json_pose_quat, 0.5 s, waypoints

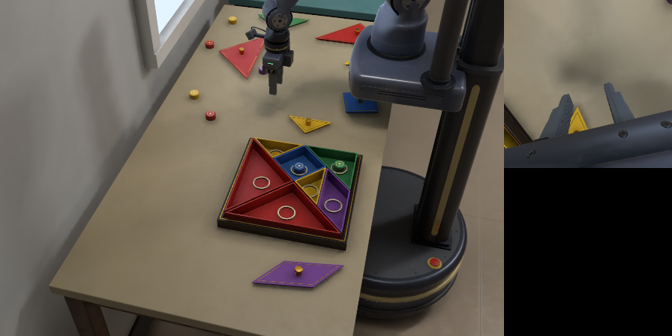R 372 147 79, 0 1 -100, -6 -100 -1, 46. Base. Camera 55 1515 1075, 20 -70 -68, -97 -26 -2
{"arm": {"position": [0.372, 0.147, 0.079], "rotation": [0.003, -1.000, 0.030, -0.002], "gripper": 0.046}, "base": [0.000, 0.000, 0.000]}

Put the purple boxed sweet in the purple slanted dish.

{"arm": {"position": [0.448, -0.008, 0.063], "rotation": [-0.001, -1.000, 0.026, -0.004]}}
